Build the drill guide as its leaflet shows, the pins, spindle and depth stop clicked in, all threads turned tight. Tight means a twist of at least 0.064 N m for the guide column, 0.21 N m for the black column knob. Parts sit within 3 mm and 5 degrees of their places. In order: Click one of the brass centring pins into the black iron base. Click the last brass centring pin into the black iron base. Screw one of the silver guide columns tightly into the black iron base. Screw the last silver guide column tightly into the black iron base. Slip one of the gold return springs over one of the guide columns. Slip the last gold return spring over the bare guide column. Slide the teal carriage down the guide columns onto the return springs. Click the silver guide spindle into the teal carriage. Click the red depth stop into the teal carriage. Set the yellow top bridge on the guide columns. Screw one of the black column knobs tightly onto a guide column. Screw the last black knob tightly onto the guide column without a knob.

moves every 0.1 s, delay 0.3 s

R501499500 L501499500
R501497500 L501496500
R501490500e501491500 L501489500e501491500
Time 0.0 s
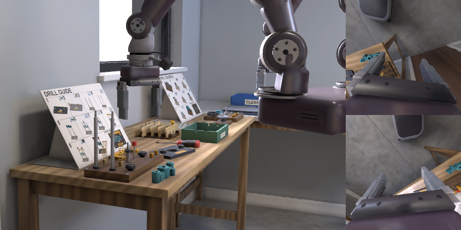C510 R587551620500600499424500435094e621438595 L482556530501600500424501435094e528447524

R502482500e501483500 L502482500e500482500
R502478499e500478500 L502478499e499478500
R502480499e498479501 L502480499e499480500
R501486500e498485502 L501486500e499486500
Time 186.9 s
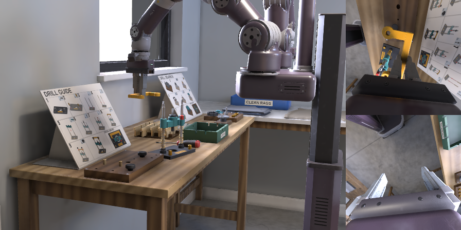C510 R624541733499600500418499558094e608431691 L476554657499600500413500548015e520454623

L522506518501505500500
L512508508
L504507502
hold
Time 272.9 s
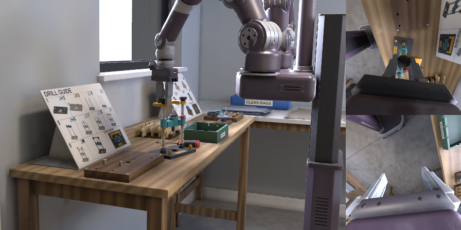C510 R624541733499600500418499558094e608432690 L495563660500600499437501578032e527455625

L501499498500558500500
L501499498500556500500
L500499499500540500500
L500499499500522500500
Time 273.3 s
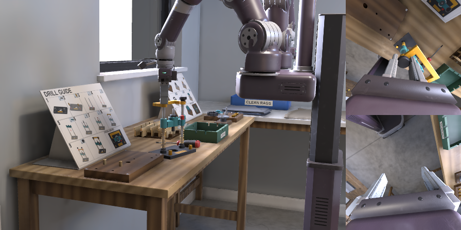C510 R624541733499600500418499558094e608432690 L495563660500600500516500599032e527455624

L500499499500510500500
hold
hold
L500499499500500501515
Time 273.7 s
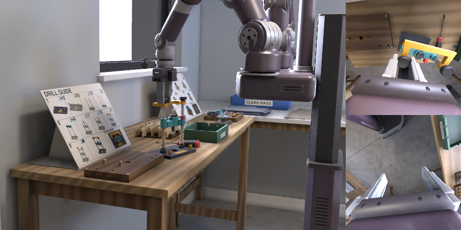C510 R625541733499600500418499558094e608432690 L495563660500600500560500580032e527455624

hold
hold
hold
hold
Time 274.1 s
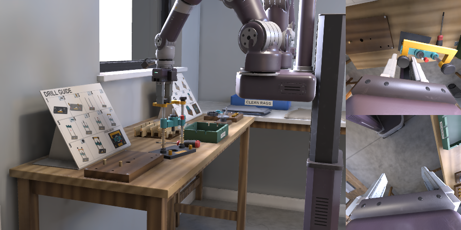C510 R624541733499600500418499558094e608432690 L495563660499600500561500579046e527455625

hold
L500500498500482500500
L500500498501464500500
L501499499501456500500
L501499499500456500500
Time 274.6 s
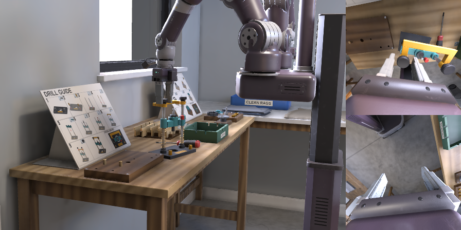C510 R624541733499600500418499558094e608432690 L495563660499600500554501584046e527455625

L500499499500456500500
L500500498501459500477
L500499498501473500500
hold
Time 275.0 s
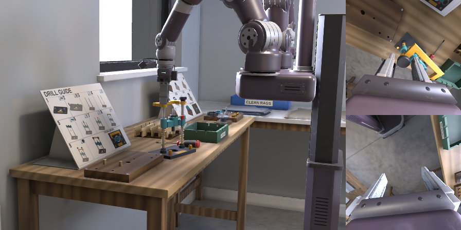C510 R625541733499600500418499558094e608432690 L495563660499600499492500600046e527455625

hold
L500499498500503500500
L500499498500516500500
L500499498499532500490
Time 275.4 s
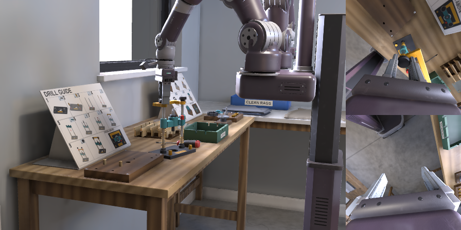C510 R624541733499600500418499558094e608432690 L495563660499600500469500595031e527455624

L501499499499540500500
L501499499500542500500
L501499498500543500500
L500499499500540500500
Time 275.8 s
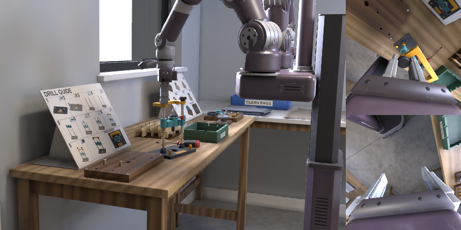C510 R624541733499600500418499558094e608432690 L495563660500600500505501600032e527455625

L500499499500530500500
L500499499500519500500
hold
L500499499500504500500
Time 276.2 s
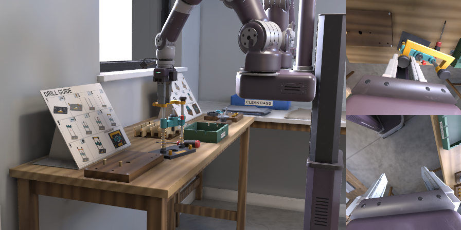C510 R624541733499600500418499558094e608432690 L495563660500600500555500584032e527455624

hold
hold
L500499499500501500515
hold
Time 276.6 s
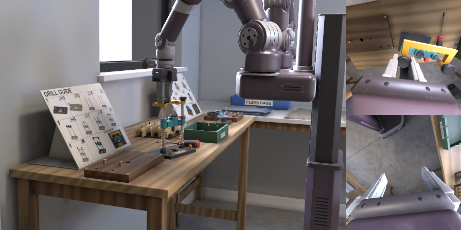C510 R625541733499600500418499558094e608432690 L495563660500600500561500579031e527455625

hold
hold
L501499498
L501494498
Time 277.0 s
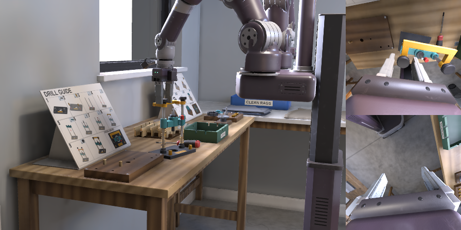C510 R625541733499600500418499558094e608432690 L495563660500600500561500579046e527455625

L501487498
L502476496
L505469493500500500524
L511466487
L517468480
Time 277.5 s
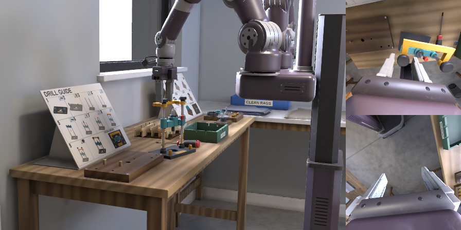C510 R624541733499600500418499558094e608432690 L495559660500600500562500579046e529451623

L521470476
L522473475
L517480480
L511487486
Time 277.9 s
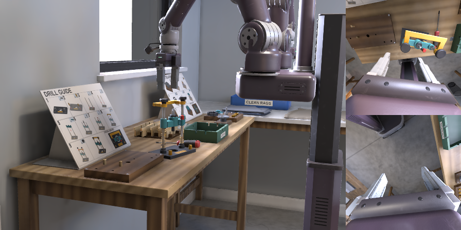C510 R624541733499600500418499558094e608432690 L500546654499600501562500579070e537441614

L505494493
L501498497
hold
hold
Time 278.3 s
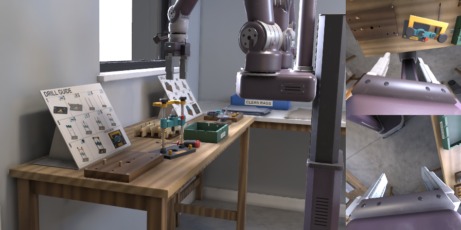C510 R625541733499600500418499558094e608432690 L507538647499600501562500579070e543435608

hold
hold
hold
hold
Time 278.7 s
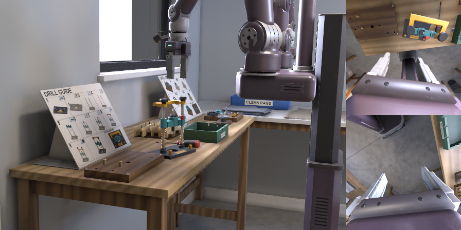C510 R625541733499600500418499558094e608432690 L507538647500600500562500579070e542435608

hold
hold
hold
hold
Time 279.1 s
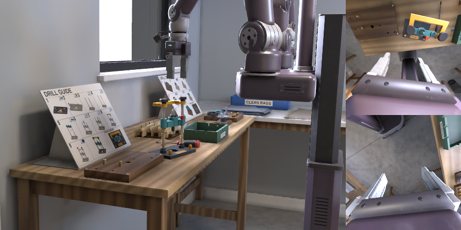C510 R625541733499600500418499558094e608432690 L507538647500600500562500579070e542436608

hold
hold
hold
hold
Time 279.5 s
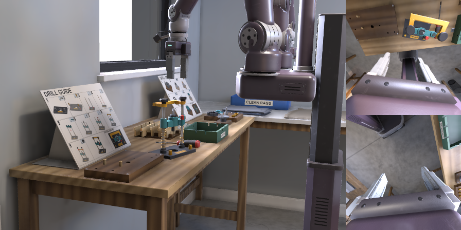C510 R625541733499600500418499558094e608432690 L507538647500600500562500579070e542436608

done
